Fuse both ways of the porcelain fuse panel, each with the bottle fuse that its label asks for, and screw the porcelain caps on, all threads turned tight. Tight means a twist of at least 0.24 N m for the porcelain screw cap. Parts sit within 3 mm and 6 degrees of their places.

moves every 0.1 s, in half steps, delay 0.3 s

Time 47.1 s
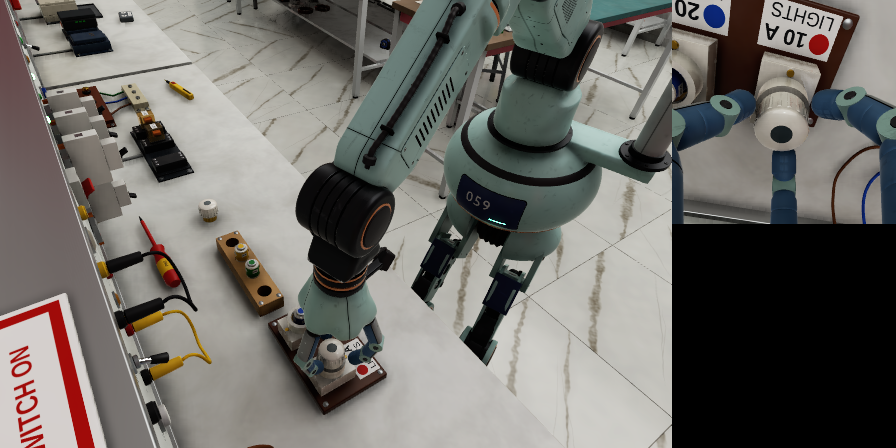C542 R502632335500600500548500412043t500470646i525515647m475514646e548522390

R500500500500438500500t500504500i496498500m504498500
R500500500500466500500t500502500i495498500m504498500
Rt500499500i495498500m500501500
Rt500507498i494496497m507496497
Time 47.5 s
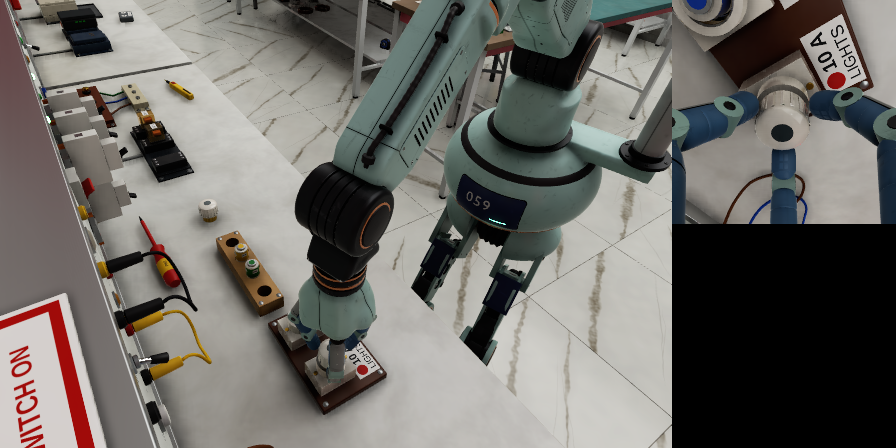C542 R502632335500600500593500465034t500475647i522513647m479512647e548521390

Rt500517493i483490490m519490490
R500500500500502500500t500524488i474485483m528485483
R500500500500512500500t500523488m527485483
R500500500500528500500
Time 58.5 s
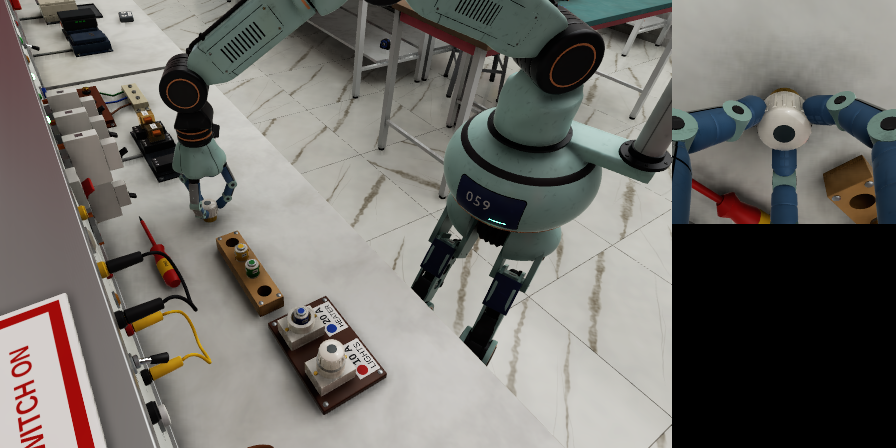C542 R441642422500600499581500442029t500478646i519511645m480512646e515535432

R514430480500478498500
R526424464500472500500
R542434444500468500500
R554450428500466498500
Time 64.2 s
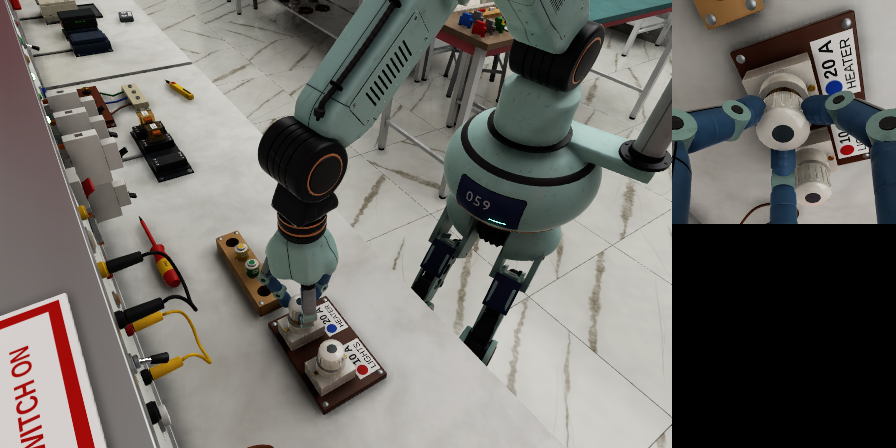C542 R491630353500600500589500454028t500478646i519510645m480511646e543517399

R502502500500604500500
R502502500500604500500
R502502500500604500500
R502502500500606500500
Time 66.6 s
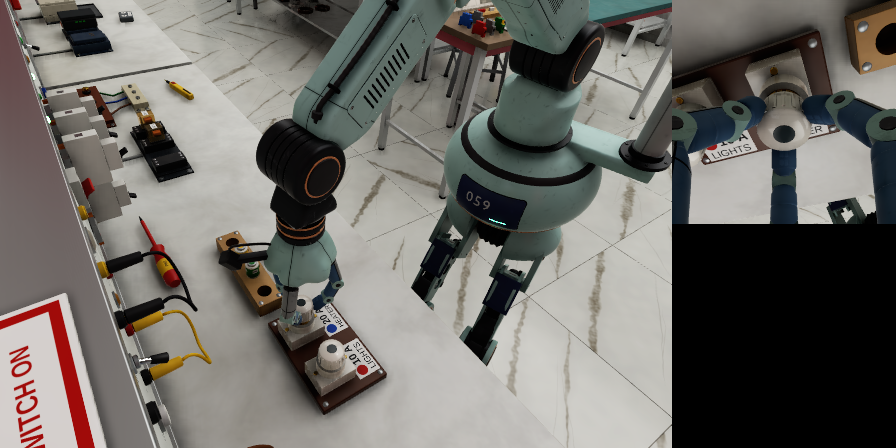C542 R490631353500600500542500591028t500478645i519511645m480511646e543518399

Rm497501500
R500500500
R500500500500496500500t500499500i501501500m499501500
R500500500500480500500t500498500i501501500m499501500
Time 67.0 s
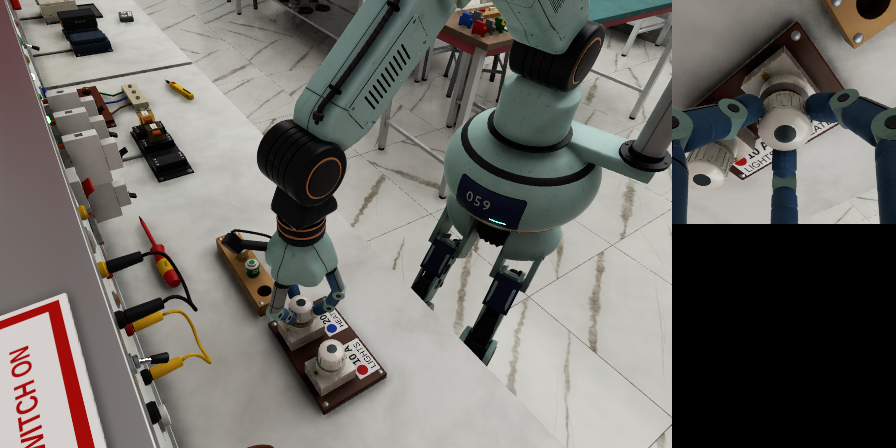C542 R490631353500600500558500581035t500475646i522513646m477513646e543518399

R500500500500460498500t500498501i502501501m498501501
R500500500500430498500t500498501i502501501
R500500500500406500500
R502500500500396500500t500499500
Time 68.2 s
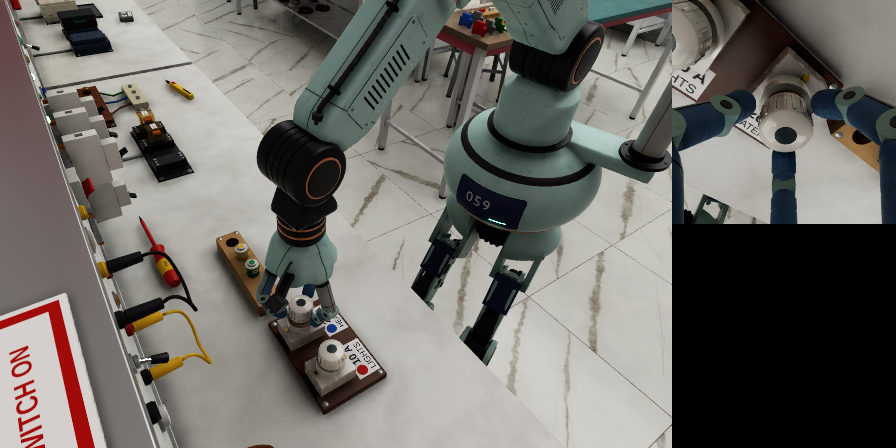C542 R491631353500600500417500556043t500471646i525514647m475514647e543517399

R500500500500394500500
R500500500500394500500
R500500500502394500500
R500500500502394498500
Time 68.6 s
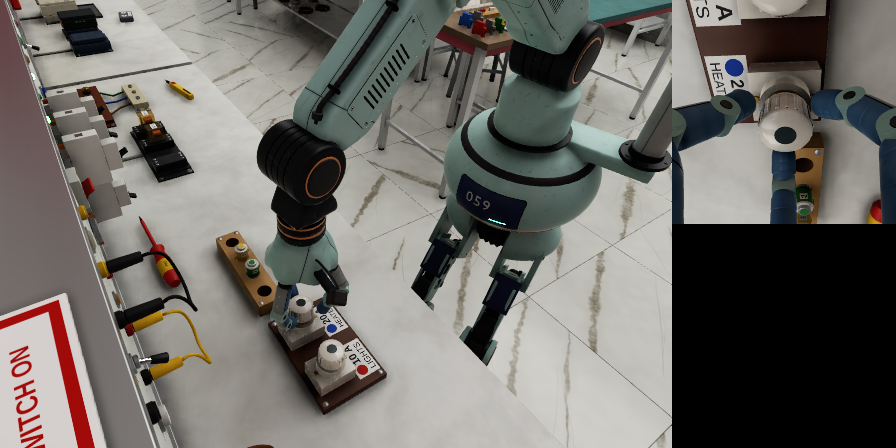C542 R491631353500600500402500479043t500471646i525514647m475514647e543517399

R500500498500394498500
R500500500500394500500
R500500500500394500500
R500500500500396500500
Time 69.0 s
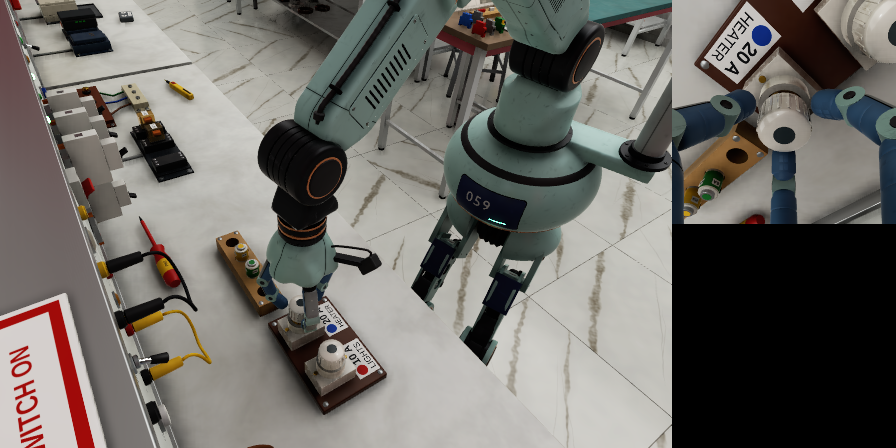C542 R491631353500600500447500415043t500471646i525514647m475514647e543517399

R500500500500394500500
R500500500502394500500
R500500500502398500500t500506500i496498500m505497500
R500500500500414498500t500510500
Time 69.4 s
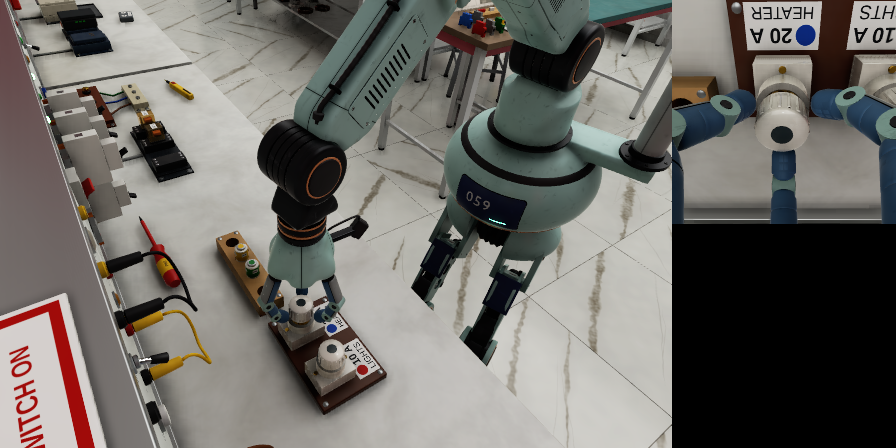C542 R491631353500600500524500403043t500471646i525514647m475514647e543517399

R500500500500440498500t500505500i495498500m505497500
R500500500500466500500t500499500i495498500m505497500
Ri496498500m501500500
Rt500507498i494496498m507497497
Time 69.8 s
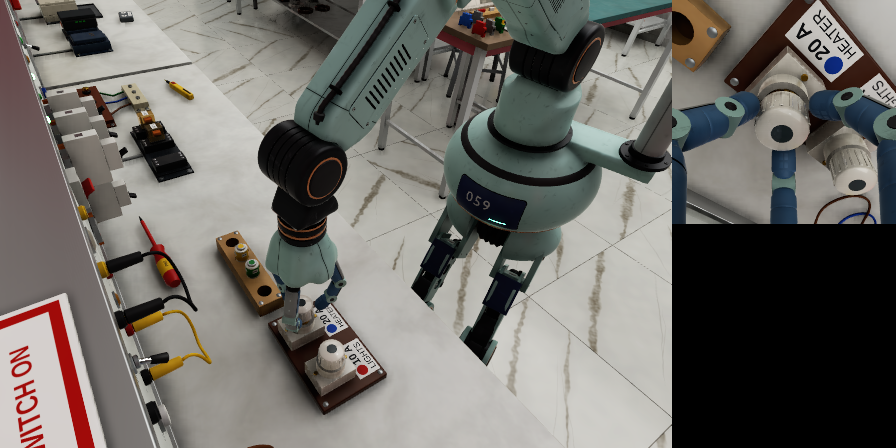C542 R491631353500600500580500440034t500476647i522513647m478512647e543517399

Rt500517494i484490491m518491490
R500500500500502500500t500520492i480488488m522488488
R500500500500516500500m521488488
R500500500500534500500
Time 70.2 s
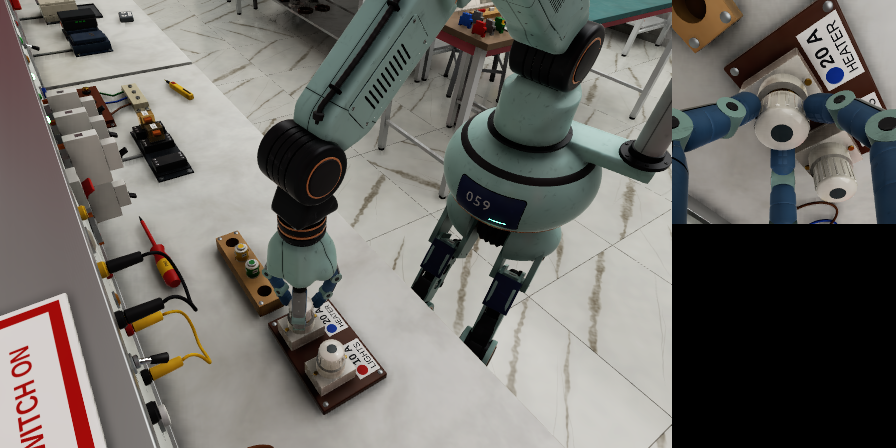C542 R491631353500600500585500448031t500476647i520511647m480511647e543517399

R500500500500566500500
R500500500500594500500i480489489
R500500500500606500500t500519492i479489488m521487488
R500500500500608502500t500521490i476487485m524485485
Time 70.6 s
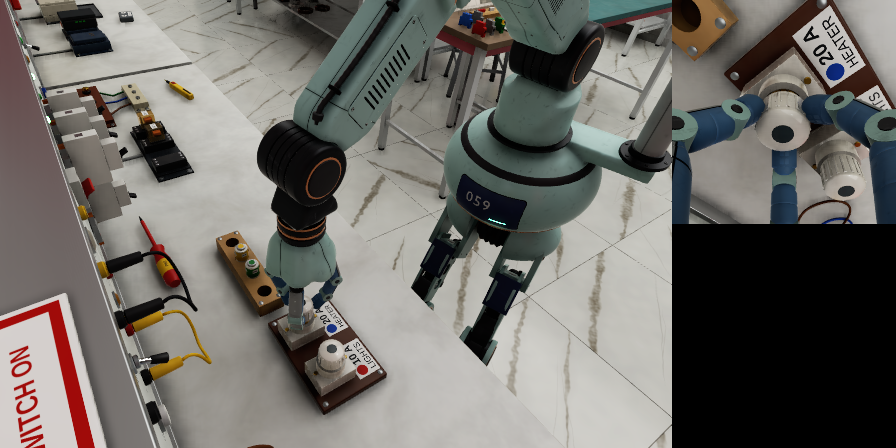C542 R491631353500600500574500433029t500477647i519511646m481511646e543518399

R500500500500608502500t500523488i474485483m526484483
R500500500498608500500t500524488i473484482m528483482
R500500500498608500500
R500500500500608500500
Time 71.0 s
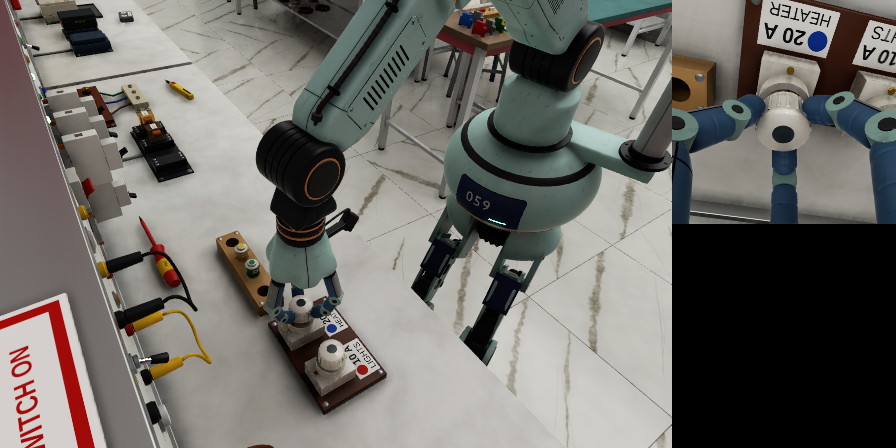C542 R491631353500600501504501400028t500478646i519511646m481511646e543518399

R502500500500608500500
R502500500500608502500
R500500500500608502500
R500500500500608500500
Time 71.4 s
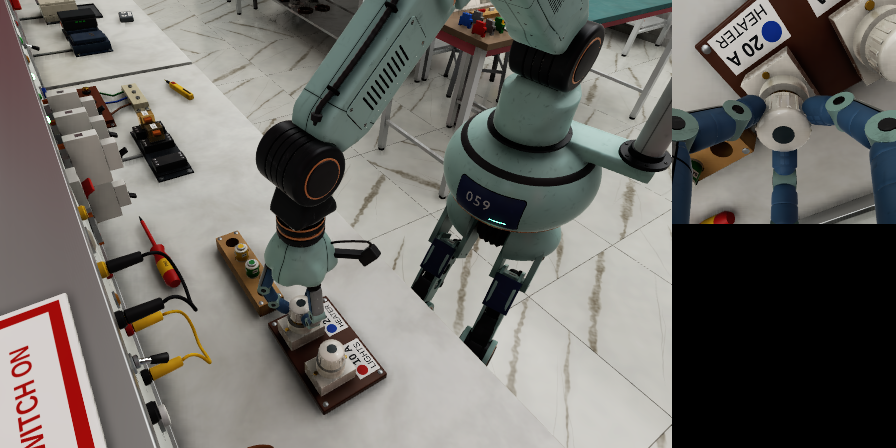C542 R491631353501600500431501428028t500478646i518511646m481512646e542518399

R500500500500608500500
R502500500500608502500
R502500500500608502500
R502500500500608502500
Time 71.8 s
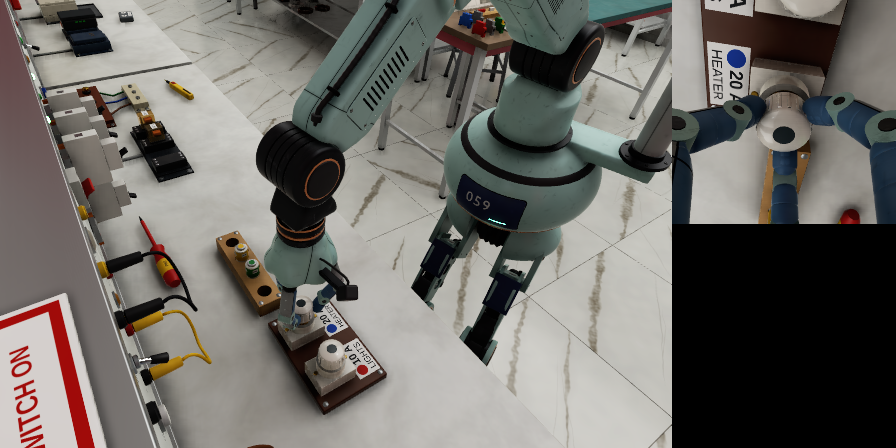C542 R491631353501600500400501501028t500478646i518512646m481512646e542518399

R502500500500608502500
R502500500500608500500
R502500500500610500500
R502500500500608502500
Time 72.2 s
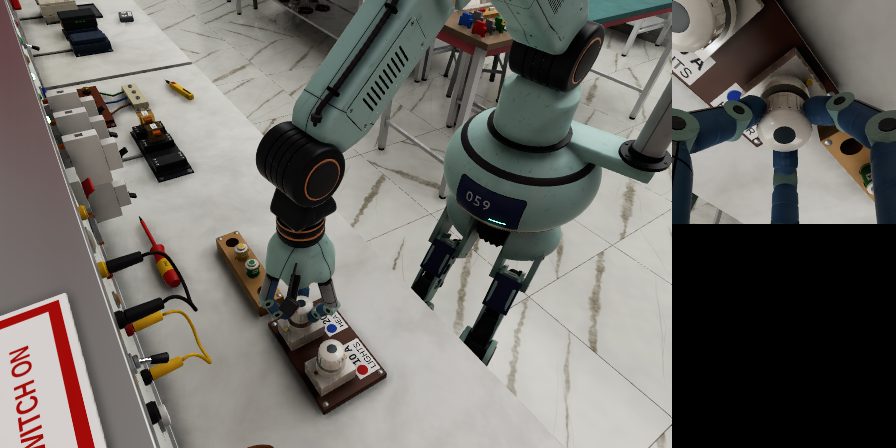C542 R491631353500600500432500573028t500478646i519512646m481512646e543518399

R502500500500608502500i472485482m527481482
R502500500500602500500t500518492i478488488m521485488
R502500500500582500500t500506498i492496497m507495497
R502500500500556500500t500499500i501500500m499501500
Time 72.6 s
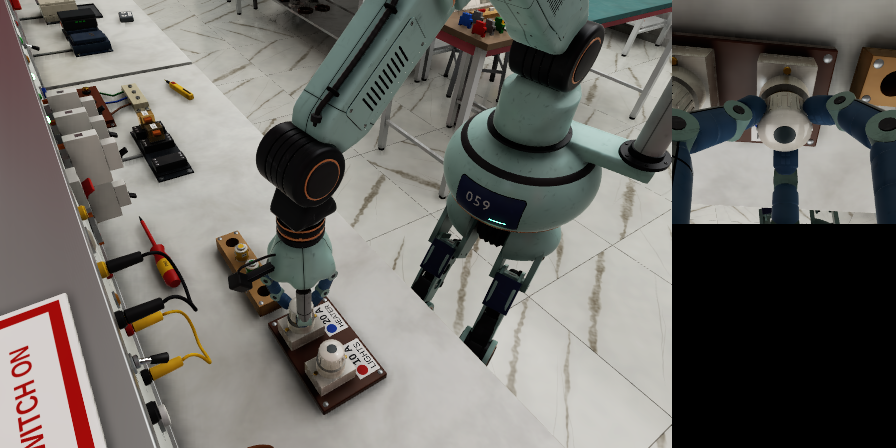C542 R491631353500600500507500600028t500478646i519512646m482512646e543518399

R502500500500528500500t500497500i503501500m497502500
Rt500495500i503503500m496502500
R500500500500502500500t500494500i504504500m494502500
R500500500i504503500
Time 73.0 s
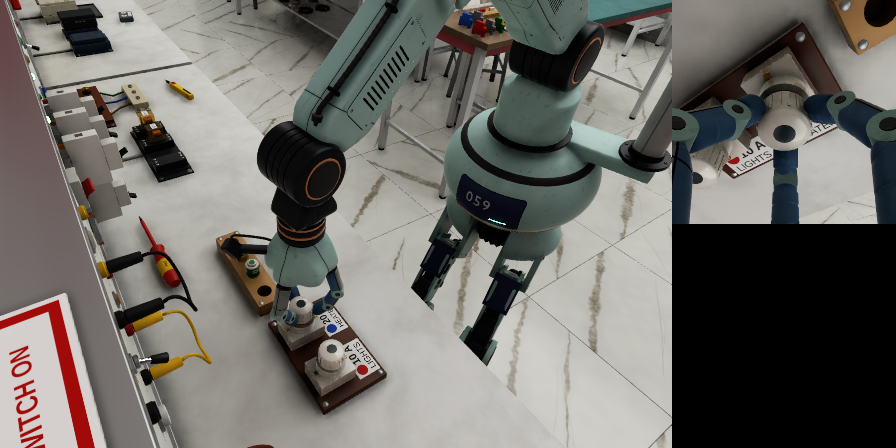C542 R491631353500600499557500582032t500476647i521512647m481513647e543518399

Rt500498500i502501500
R500500500500496500500i501500500m499500500
R500500500500480500500
R500500500502460500500
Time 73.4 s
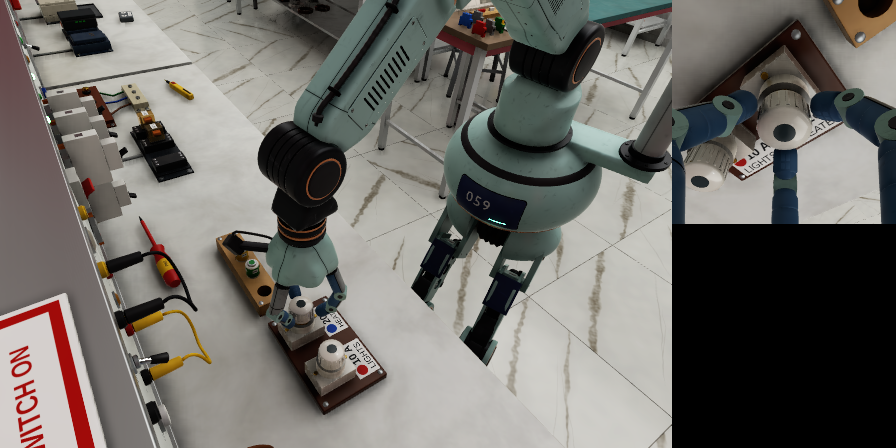C542 R491631353500600499559500581043t500470647i525515647m475515647e543518399

R500500500502430500500
R500500500500406500500
R500500500500394498500
R500500500500394498500
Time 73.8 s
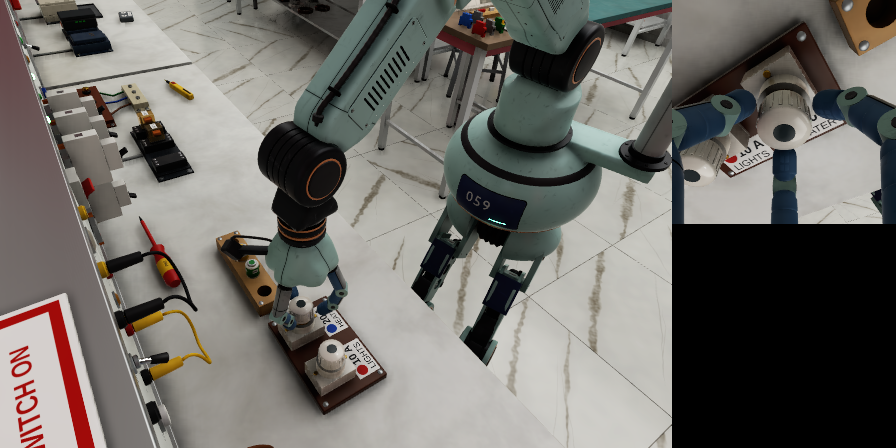C542 R491631353500600500539500592043t500470647i526515647m475515647e543518399

R500500500500392500500
R500500500500392500500
R500500500500394498500
R498500500500394498500
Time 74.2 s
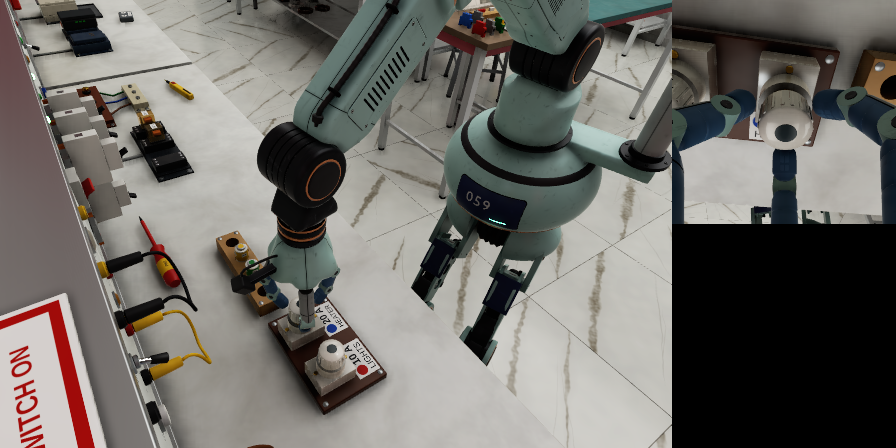C542 R491631353500600500463500593043t500470647i526515647m475515647e543518399

R498500500500394500500
R500500500500394500500
R502500500500392498500
R500500500500394498500
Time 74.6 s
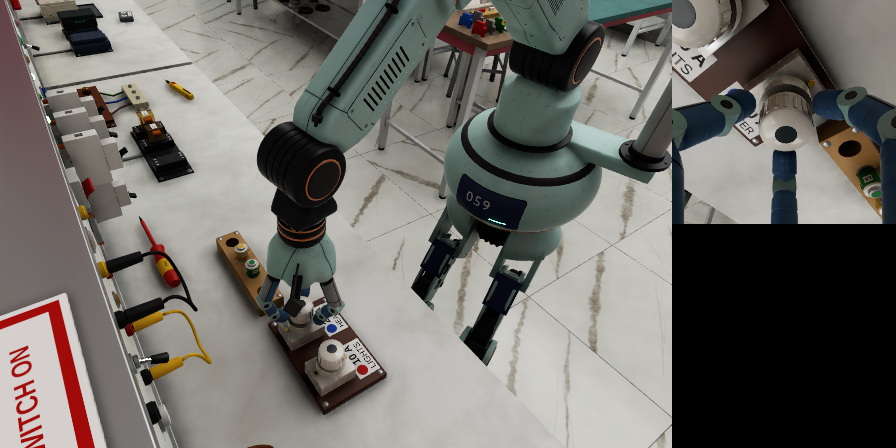C542 R491631353500600500407500537043t500470647i526515647m475515647e543518399

R498500500500394500500
R500500500500394500500
R502500500500394500500
R500500500502394500500
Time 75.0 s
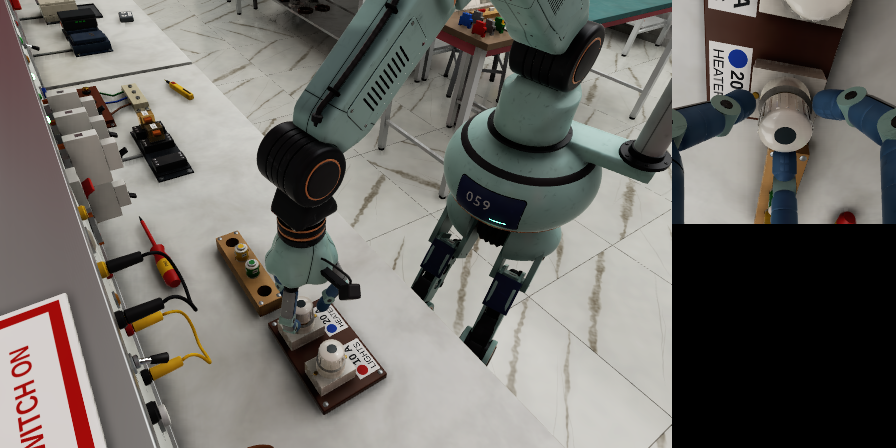C542 R491631353500600500409500459043t500470647i526515647m475515647e542518399

R500500500502392500500
R500500500500392498500
R500500500500394498500
R500500500500394500500
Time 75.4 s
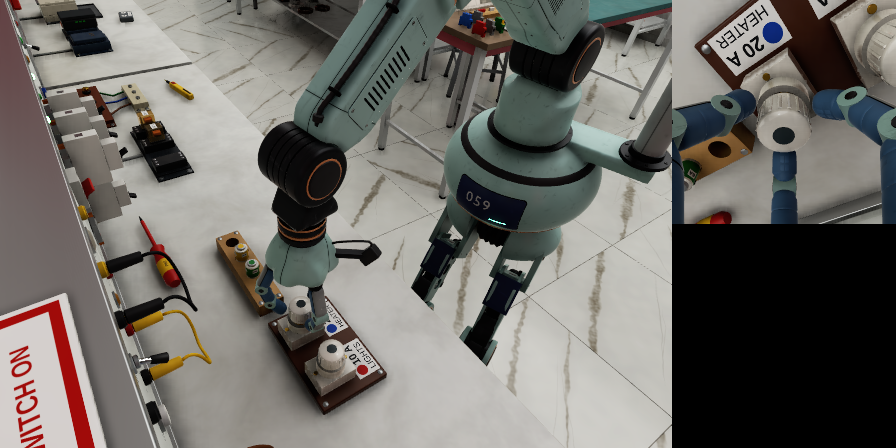C542 R491631353500600500467500406043t500470647i526515647m475515647e543518399

R500500500500394500500
R500500500500396500500t500506500i496497500m504497500
R500500500500416500500
R500500500500438500500i496497500m504497500
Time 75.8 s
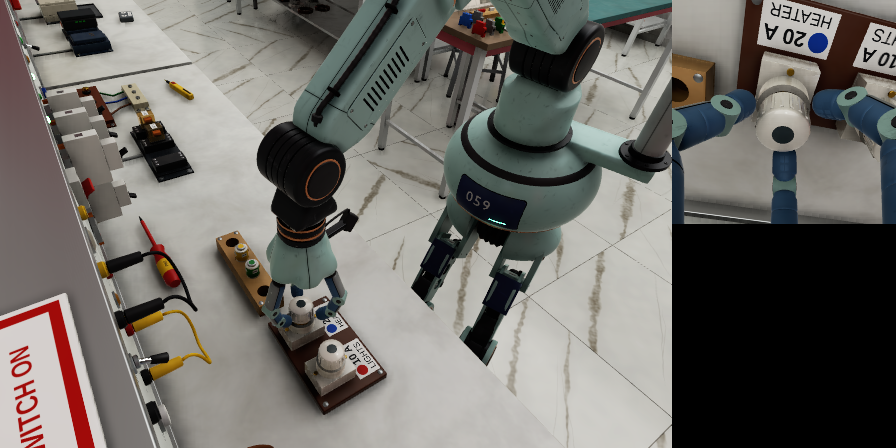C542 R491631353500600500545500411043t500470647i526515647m475515647e543518399

R500500500502466500500t500503500i495498500m504497500
Rt500500499i495498500m504498500
Rt500502499i499499499m502499499
Rt500511495i489493494m512494494
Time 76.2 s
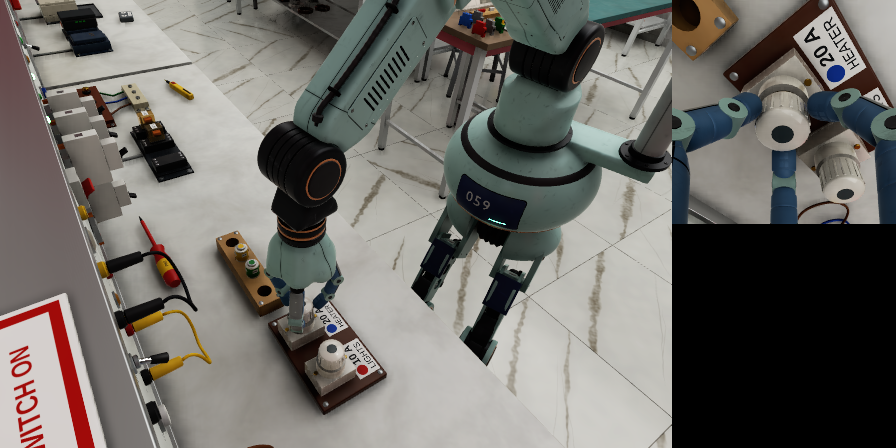C542 R491631353500600500586500449034t500475647i522512647m478512647e543518399

R500500500498502500500t500519492i480488488m521489488
R500500500498516500500
R500500500500534500500m519489490
R500500500500566500500m519488490
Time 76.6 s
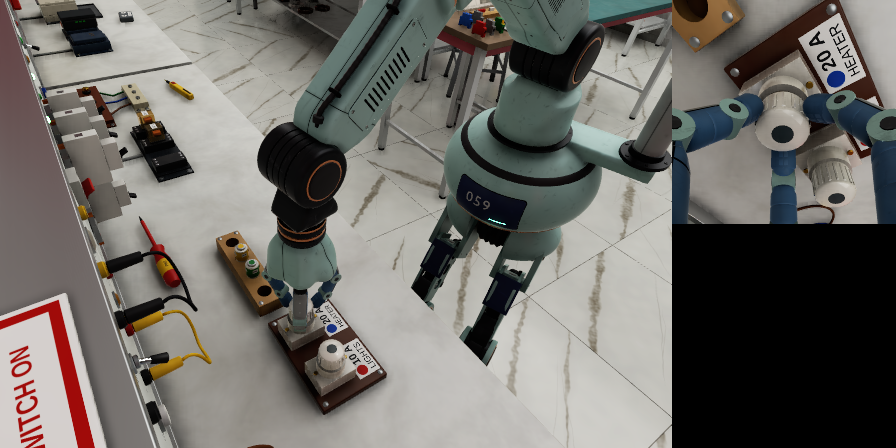C542 R491632353500600500587500450030t500477646i519511646m480511646e543518399

R502500500500594500500
R502500500500606500500t500517493i479489489m519487489
R502500500500610500500t500520490i477487486m522485486
R500500500500610500500t500522489i474486484m525484484
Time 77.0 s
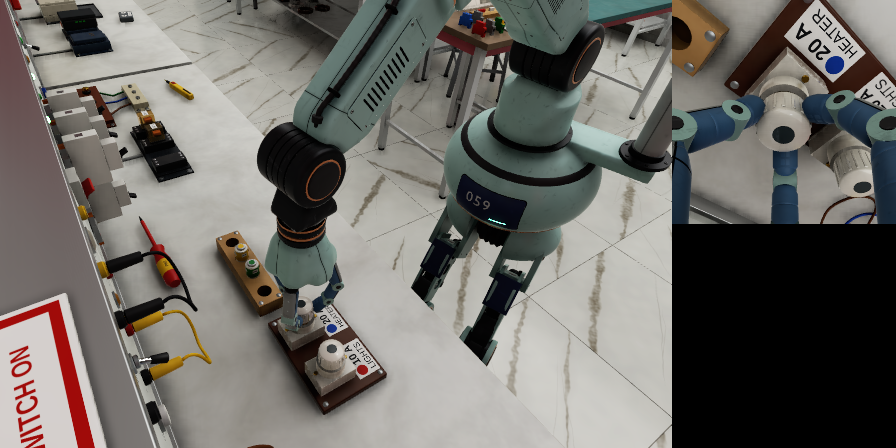C542 R491632353500600500555500417029t500477646i519511646m481512646e543518399

R500500500500608500500t500523488i474485483m527483482
R500500500500608502500
R502500500500608502500
R502500500500608500500
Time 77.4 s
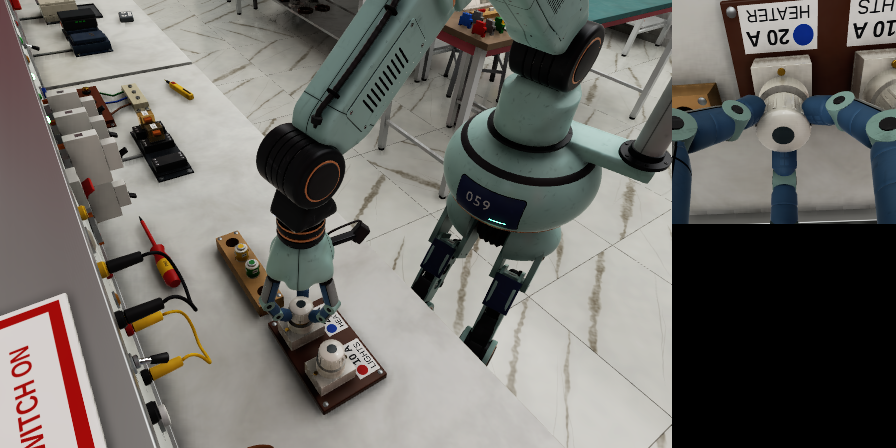C542 R491632353500600500477500403028t500478646i519511645m481512646e542518399

R500500500498610500500
R500500500498608502500
R502498500500610502500
R502498500500608500500
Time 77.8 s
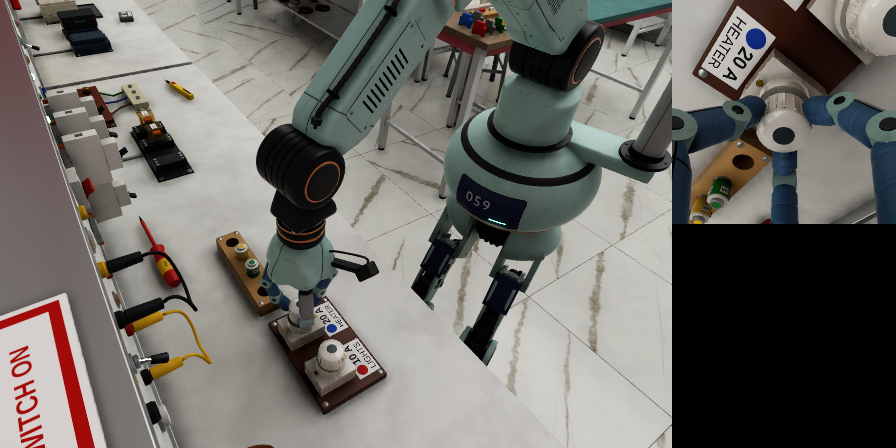C542 R491632353500600500413500450028t500478646i519511645m481512646e542518399

R500500500500608500500
R500500500500608500500
R502500500500608502500
R502500500500608502500
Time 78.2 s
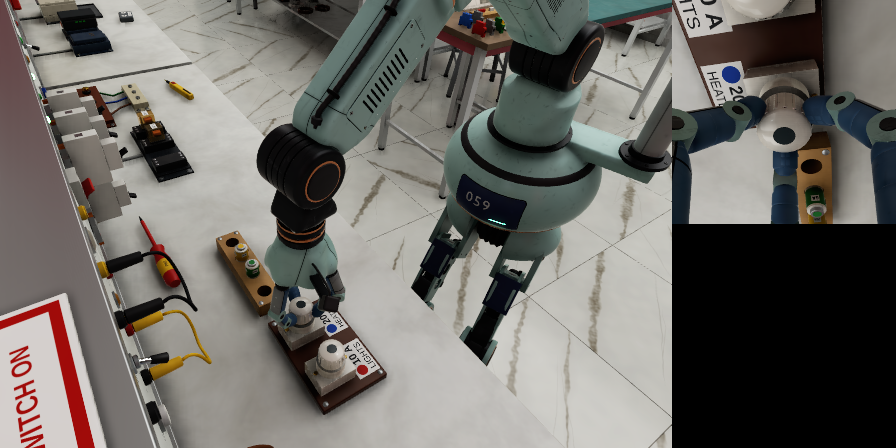C542 R491632353500600500405500530028t500478646i519511645m481512646e542518399

R502498500500608500500
R502498500500608500500t500522489i473484483m526481482
R502500500500610502500
R502500500500610502500
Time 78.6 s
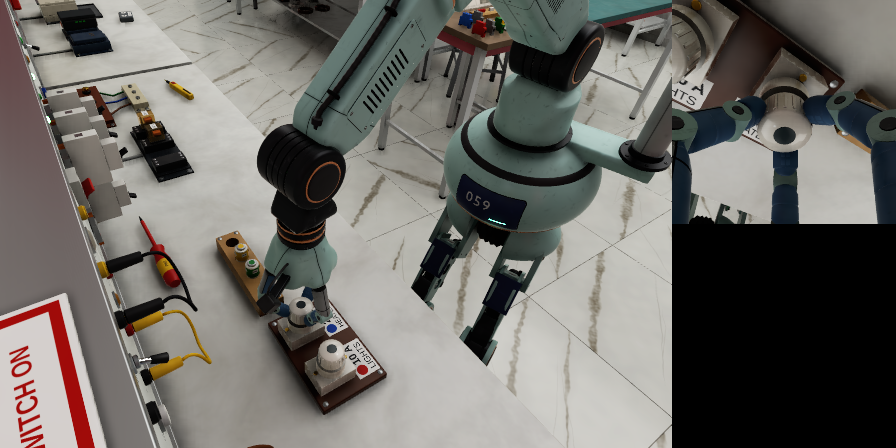C542 R491632353500600500456500590028t500478646i519511646m481512646e542518399

R502500500500604500500t500517493i479488489m520485488
R502500500500580500500t500506498i492496497m507495497
R502500500500556500500t500499500i501501500m499501500
R502500500500530500500t500497500i502502500m497502500
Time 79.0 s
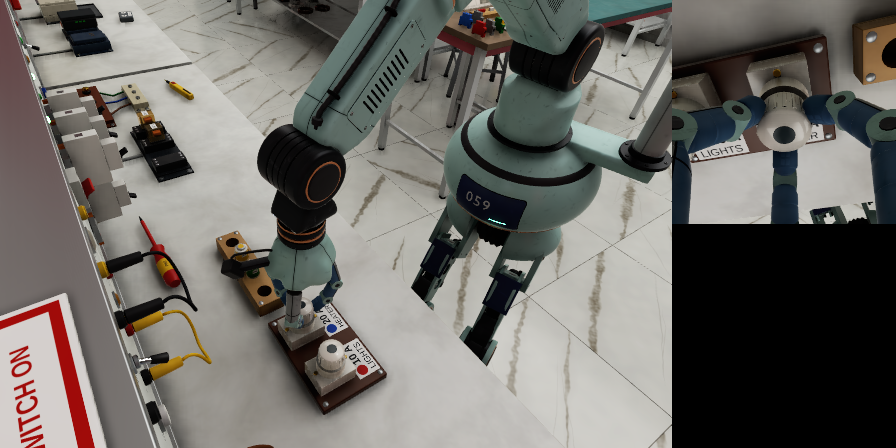C542 R491632353500600500535500594028t500478646i519511646m481512646e542518399

R500500500t500496500i503503500m496502500
hold
hold
R500500500500480500500t500499500i502501500m498501500
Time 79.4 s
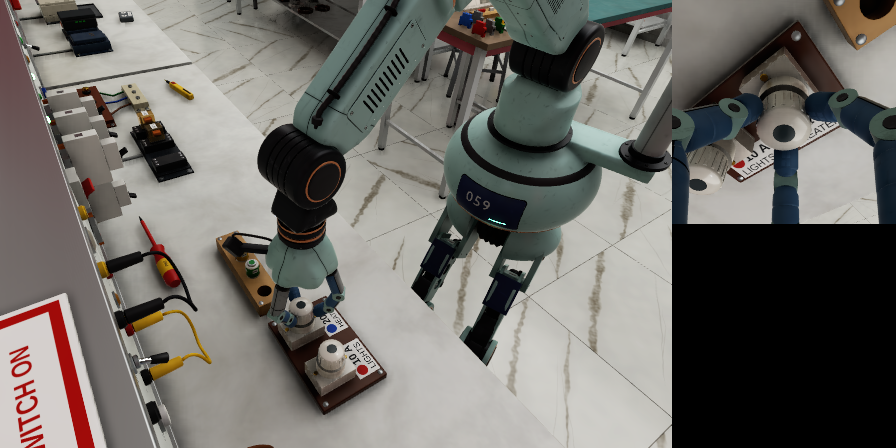C542 R491632353500600500558500581035t500475646i522513646m479514646e542518399

R500500500500456500500t500498500m498500500
R500500500500428500500m498500500
R500500500500404500500
R500500500500394500500i501500500
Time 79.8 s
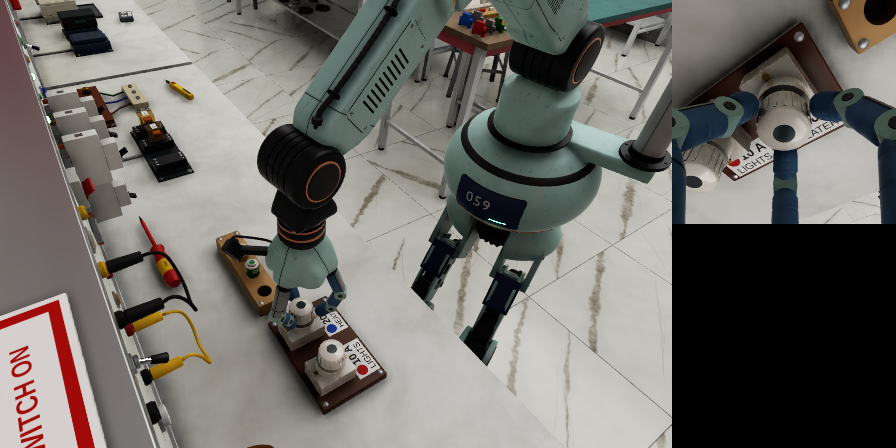C542 R491632353500600500545500590040t500472646i524514646m476515646e542518399

R500500500500392500500
R500500500500392498500
R500500500500390498500m499500500
R500500500500392500500
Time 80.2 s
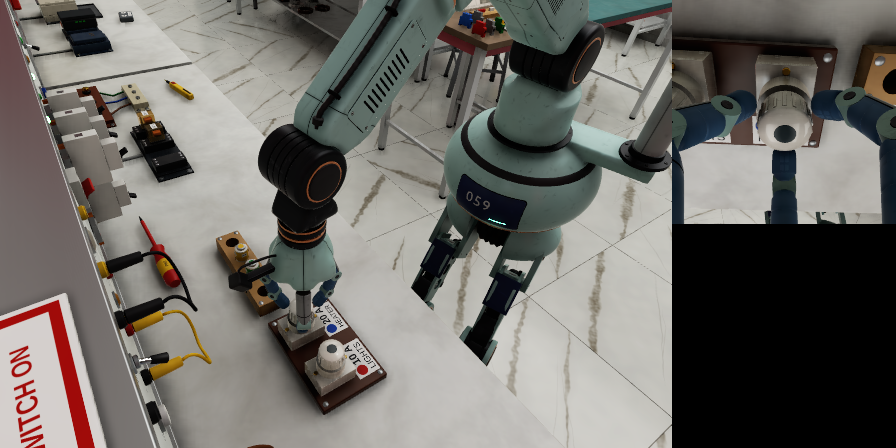C542 R491632353500600500470500595042t500471646i525514646m475515646e543518399

R500500500500392500500
R500500500500390500500
R500500500500392500500
R500500500502392500500
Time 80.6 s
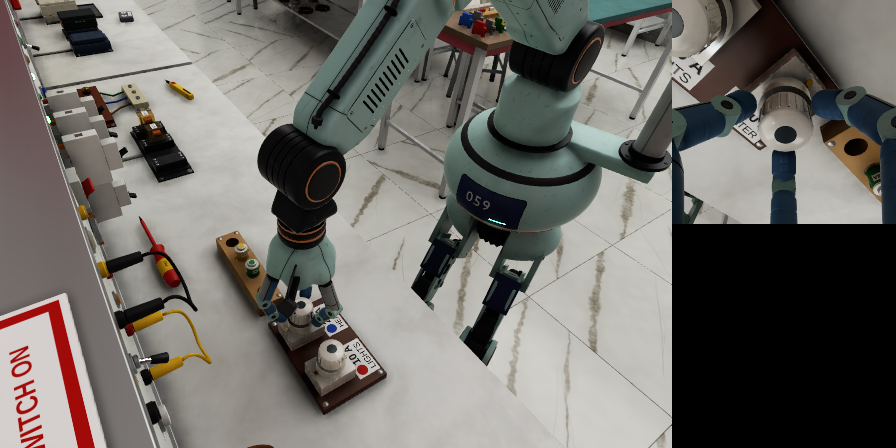C542 R491632353500600500410500543042t500471646i525514646m474514646e542518399

R500500500502390498500
R500500500500390498500
R500500500500392500500
R500500500500392500500
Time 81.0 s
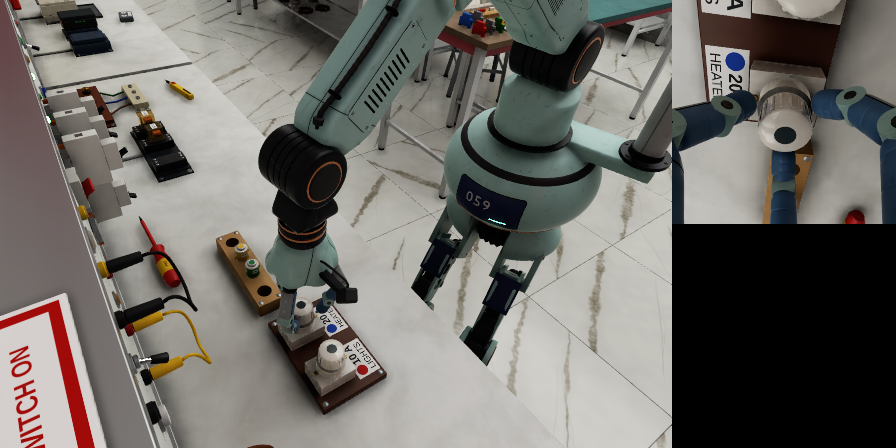C542 R491632353500600500407500463043t500471646i525514646m474515646e542518399

R500500500500390498500
R500500500502392498500
R500500500502392500500
R500500500500392500500
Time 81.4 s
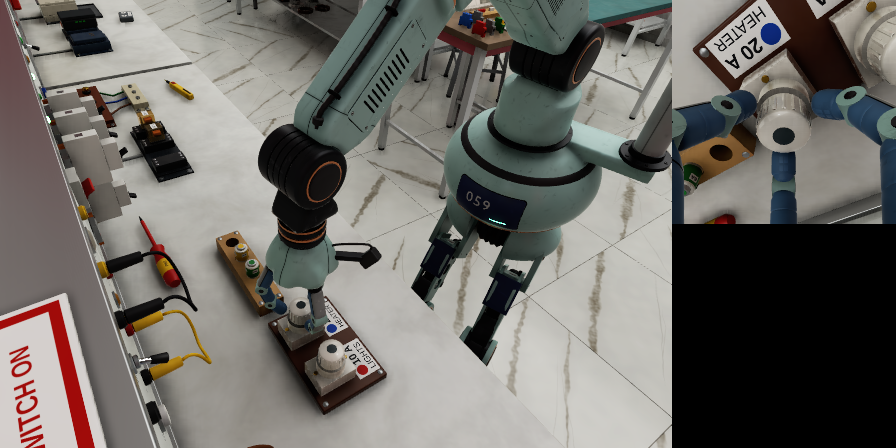C542 R491632353500600500464500407043t500471646i525514646m474515646e542518399

R500500500500390500500
R500500500500390500500
R500500500500396498500t500504500i495498500m505498500
R500500500500416500500i492496500m509495500
